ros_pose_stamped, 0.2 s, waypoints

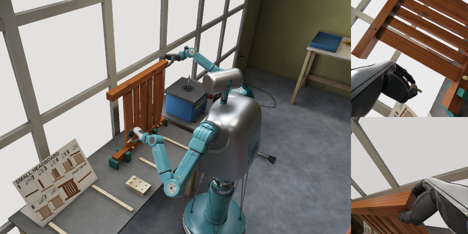R 642 -215 542, 0 94 -34, 100 0 0, 38, tips 15 18 124, 20 71 126, 5 71 125. L 524 290 281, 60 13 -79, -78 33 -54, 7, tips 16 -35 123, 23 -60 126, 4 -55 123. Base. Camera -380 1364 1474, 40 -70 -59, -85 -53 6
right_pose: {position: {x: 0.6424, y: -0.2154, z: 0.5424}, orientation: {x: -0.579, y: -0.579, z: -0.406, w: 0.406}}
right_gripper: {position: 0.0384}
right_thumb: {thumb_x: 0.0153, thumb_y: 0.0179, thumb_z: 0.1244}
right_index: {index_x: 0.0204, index_y: 0.0712, index_z: 0.1256}
right_middle: {middle_x: 0.0046, middle_y: 0.0715, middle_z: 0.1252}
left_pose: {position: {x: 0.5243, y: 0.2899, z: 0.2806}, orientation: {x: -0.563, y: 0.760, z: -0.135, w: 0.295}}
left_gripper: {position: 0.0075}
left_thumb: {thumb_x: 0.0159, thumb_y: -0.0348, thumb_z: 0.1233}
left_index: {index_x: 0.0230, index_y: -0.0599, index_z: 0.1259}
left_middle: {middle_x: 0.0039, middle_y: -0.0546, middle_z: 0.1229}
base: {forward: 0.0000, left: 0.0000, turn_left: 0.000}

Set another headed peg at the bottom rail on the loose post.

right_pose: {position: {x: 0.6426, y: -0.2155, z: 0.5413}, orientation: {x: -0.579, y: -0.579, z: -0.405, w: 0.406}}
right_gripper: {position: 0.0236}
right_thumb: {thumb_x: 0.0172, thumb_y: 0.0569, thumb_z: 0.1114}
right_index: {index_x: 0.0193, index_y: 0.0472, index_z: 0.1177}
right_middle: {middle_x: 0.0049, middle_y: 0.0547, middle_z: 0.1185}
left_pose: {position: {x: 0.5419, y: 0.2733, z: 0.3183}, orientation: {x: -0.520, y: 0.756, z: -0.165, w: 0.361}}
left_gripper: {position: 0.0000}
left_thumb: {thumb_x: 0.0199, thumb_y: -0.0548, thumb_z: 0.1153}
left_index: {index_x: 0.0200, index_y: -0.0391, index_z: 0.1168}
left_middle: {middle_x: 0.0041, middle_y: -0.0536, middle_z: 0.1225}
base: {forward: 0.0001, left: 0.0000, turn_left: 0.000}
